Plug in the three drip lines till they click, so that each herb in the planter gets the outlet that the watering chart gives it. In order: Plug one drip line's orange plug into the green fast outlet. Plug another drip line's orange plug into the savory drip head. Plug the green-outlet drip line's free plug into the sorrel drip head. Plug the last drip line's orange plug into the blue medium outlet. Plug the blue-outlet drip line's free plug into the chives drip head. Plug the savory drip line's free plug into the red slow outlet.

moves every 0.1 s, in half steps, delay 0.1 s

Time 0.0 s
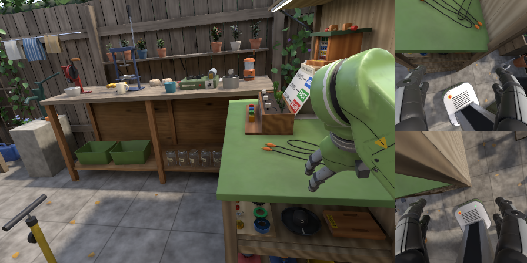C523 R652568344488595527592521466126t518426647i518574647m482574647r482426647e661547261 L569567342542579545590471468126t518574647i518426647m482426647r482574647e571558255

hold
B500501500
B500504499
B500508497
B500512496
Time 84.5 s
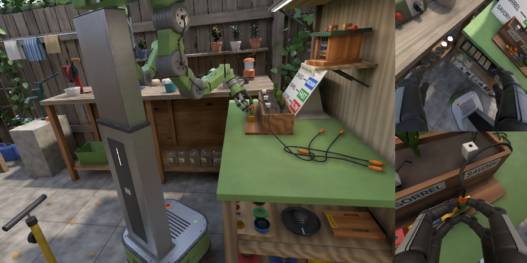C523 R561593541544577453435490424008t519491646i518515646m482505645r482495645e488552509 L469556650560580499542468415126t518574647i518426647m482426647r482574647e410545588

Rt500527484i501461476m500464474r500535475
Rt499529482i501458472m500462470r500538471
Ri501458472
R499508496i501458472
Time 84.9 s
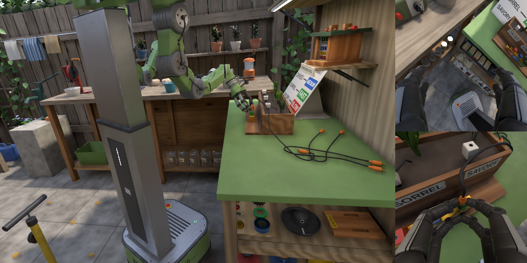C523 R561593541544577453435490424007t518492646i518515645m482504645r482495645e488552509 L469556650560580499542468415126t518574647i518426647m482426647r482574647e410545588

R499514496i501458472
R499518496
R501524496
R501526496
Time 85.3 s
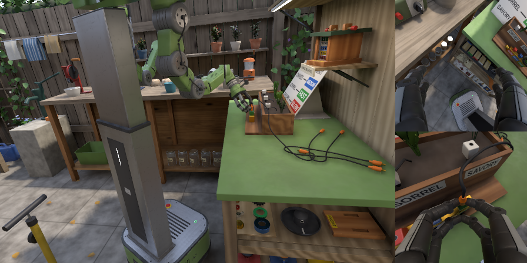C523 R561593541544576453435491424007t518492646i518515645m482504645r482495645e488552509 L469556650560580499542468415126t518574647i518426647m482426647r482574647e410545588

R501524496
hold
R501522496
R501518496
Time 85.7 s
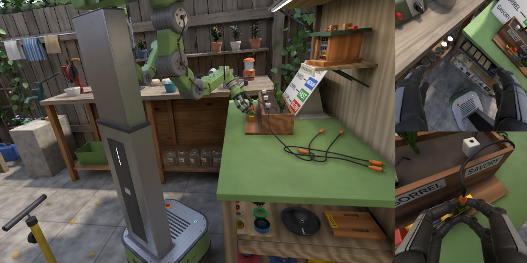C523 R561595541545576452435491425007t519492645i518515645m482504645r482495645e488552509 L468556650560580499542468415126t518574647i518426647m482426647r482574647e410545588

R500514494
R500508494
R497504495
R497504495
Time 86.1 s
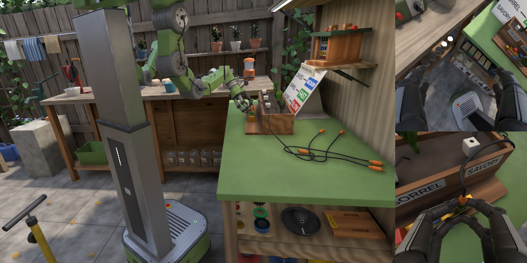C523 R561594541544576453435490424006t519492645i518515645m482504645r482495645e487552509 L469556650560580499542468415126t518574647i518426647m482426647r482574647e410545588

hold
hold
R497502495
R497498495t500529481i500459473
R499496496
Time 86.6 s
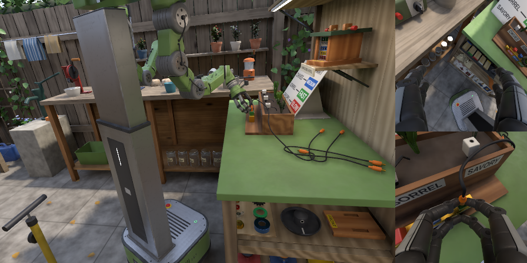C523 R561594541543577453436490424007t519492645i518514645m482504645r482495645e487552508 L469556650559580499542468415126t518574647i518426647m482426647r482574647e410545588

R499494496
Rt500527483i500461476m500464473r500535474
Ri500460475m500463472r500536473
R497498497t500529481i500459473m500462470r500537471
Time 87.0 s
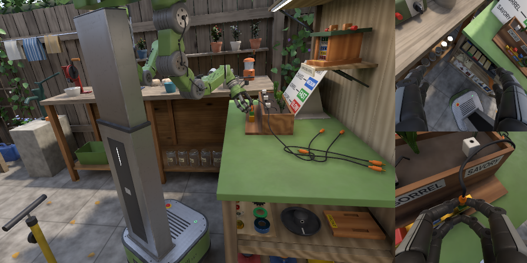C523 R561594541543577454436490424007t519492645i518514646m482504645r482495645e487552508 L469556650559580499542468415126t518574647i518426647m482426647r482574647e410545588

R497502497
R499504498
hold
hold
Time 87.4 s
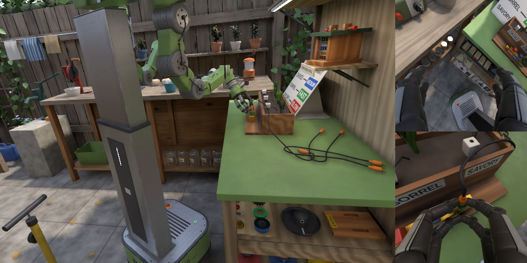C523 R561594541543577453435490424007t519492645i518515645m482504645r482495645e487552508 L469556650560580499542468415126t518574647i518426647m482426647r482574647e410545588

hold
Rt499522487i500467481m500469479r500530480
Rt500508497i500488496m500488495r500511495
Rt500499500i500500501m500501500r500499500
Rt500499500i500501500
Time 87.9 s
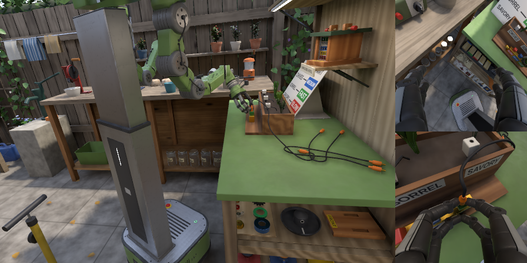C523 R561594541543577453435490424010t519490646i518516646m482506646r482493646e487552508 L469556650560580499542468415126t518574647i518426647m482426647r482574647e410545588

R499502496t500499499i500501499m500501499r500499499
Rt500499499i500502499m500501499r500499499
Rt500495500i500506500m500507500r500493500
Rt500491501i500508501m500512501r500489501
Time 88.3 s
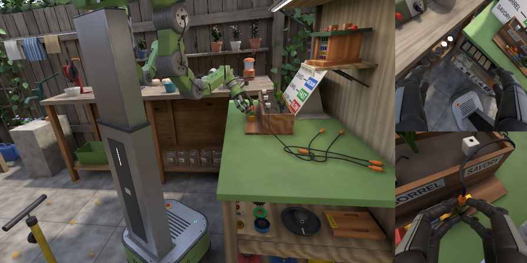C523 R561595540543577453435490424015t519487645i518519646m482508645r482491645e487552508 L469556650559580499542468415126t518574647i518426647m482426647r482574647e410545588

Rt499492501i500505501
Rt499496501i500501501m500507501r500494502
R494496500501502498500i500498500r500497501
R474476505505506497500i500497500r500497501
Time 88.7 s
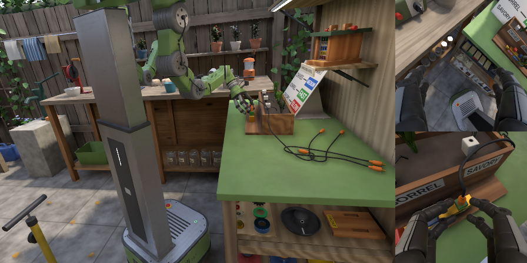C523 R560594540543577453435491425027t518480647i518523647m482519647r482482647e487552508 L469556650559580499542468415126t518574647i518426647m482426647r482574647e410545588

R454454511509512496500m500501500
R443430504514524495500i500498500
R449410491519536492500
R483402469520540493500
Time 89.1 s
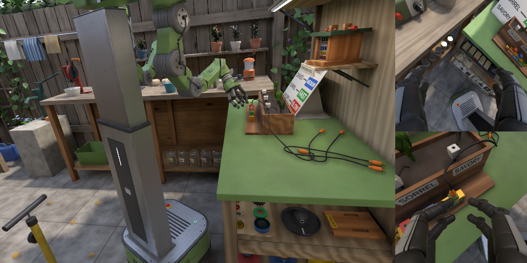C523 R550580541539580455423501436024t518480647i518520647m482520647r482480647e484547506 L469556650559580499542468415126t518574647i518426647m482426647r482574647e410545588

R523404450518540494500
R552416435518538494500
R564430424518536494500
R566444414518534494500
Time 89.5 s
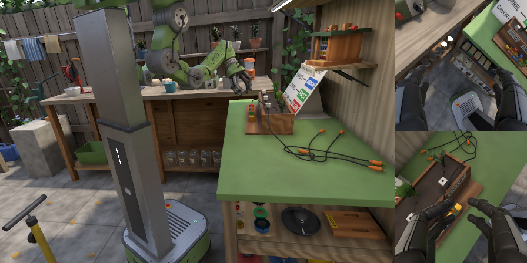C523 R558563529530585457409513460024t518480647i518520647m482520647r482480647e488537505 L469556650560580499542468415126t518574647i518426647m482426647r482574647e410545588

R564452407519532492500
R561462402521530489500
R558470397523528485500
R557484395525528484500
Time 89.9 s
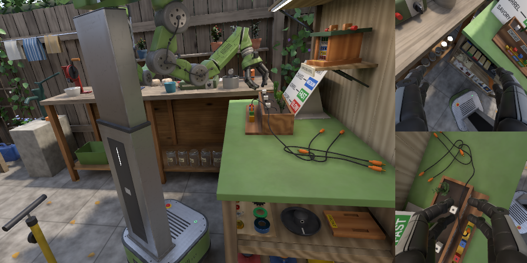C523 R572555508527590465404523485024t518480647i518520647m482520647r482480647e494536501 L469556650560580499542468415126t518574647i518426647m482426647r482574647e410545588

R557496395528528480500
R560512398531528477500
R562530405534528474500
R569550419539528471500
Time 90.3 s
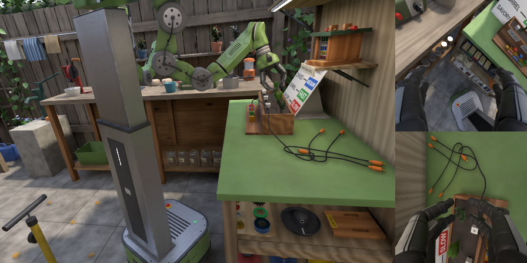C523 R585558488535592480408537512024t518480647i518520647m482520647r482480647e499541494 L469556650560580499542468415126t518574647i518426647m482426647r482574647e410545588

R573564434541526469500
R575572450541526471500
R577576460543526472500
R578572471546524475500
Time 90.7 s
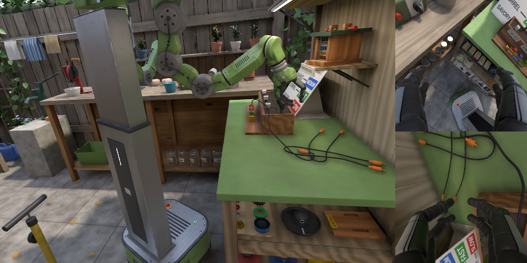C523 R602572477550587500421545543024t518480647i518520647m482520647r482480647e501548488 L469556650559580499542468415126t518574647i518426647m482426647r482574647e410545588

R576564477547524477500
R574554484550524482500
R570546494552522485500
R566540509551522487500
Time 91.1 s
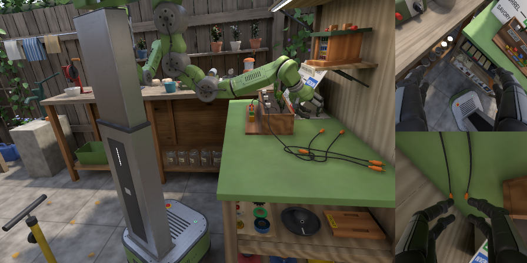C523 R619584474561576521436532570024t518480647i518520647m482520647r482480647e508549482 L469556650559580499542468415126t518574647i518426647m482426647r482574647e410545588

R560538522551522489500
R552534537550522492500
R545534547545520493500
R537530549533514492500
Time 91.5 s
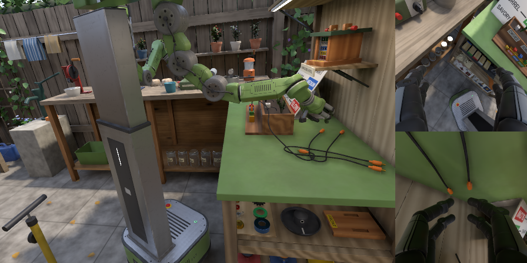C523 R633593482570561537451504587024t518480647i518520647m482520647r482480647e514548480 L469556650559580499542468415126t518574647i518426647m482426647r482574647e410545588

R527524540520508493500
R512512524510504494500
hold
hold
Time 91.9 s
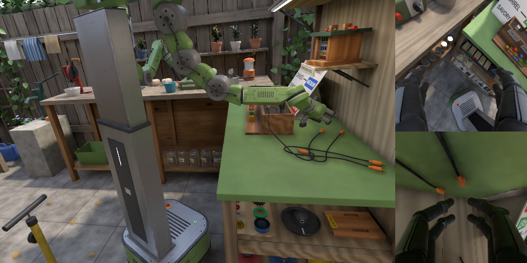C523 R636595486573557539453500588024t518480647i518520647m482520647r482480647e516548481 L469556650559580499542468415126t518574647i518426647m482426647r482574647e410545588

hold
hold
hold
R499498504 L498500499
hold
